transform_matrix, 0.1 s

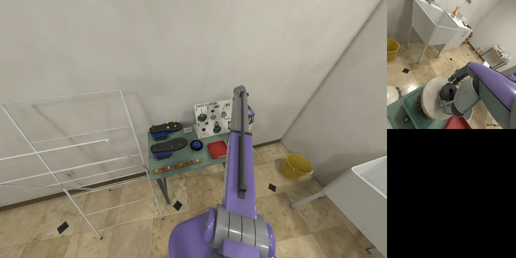R 607 -479 240, 1 -2 -100, -95 -31 -1, 51, tips 15 15 122, 24 80 123, 6 81 123, -8 31 78, -18 32 70. Base. Camera 34 142 881, 67 -23 -70, -33 -95 0
matrix: 0.311 -0.950 0.012 0.607 -0.950 -0.312 -0.015 -0.479 0.018 -0.007 -1.000 0.240; gripper: 0.051; thumb: 0.015 0.015 0.122; index: 0.024 0.080 0.123; middle: 0.006 0.081 0.123; ring: -0.008 0.031 0.078; little: -0.018 0.032 0.070
base: 0.000 0.000 0.000

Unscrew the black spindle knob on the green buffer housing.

matrix: 0.283 -0.959 0.006 0.607 -0.959 -0.283 -0.011 -0.479 0.012 -0.003 -1.000 0.240; gripper: 0.050; thumb: 0.015 0.014 0.122; index: 0.023 0.081 0.123; ring: -0.008 0.031 0.077; little: -0.018 0.033 0.070
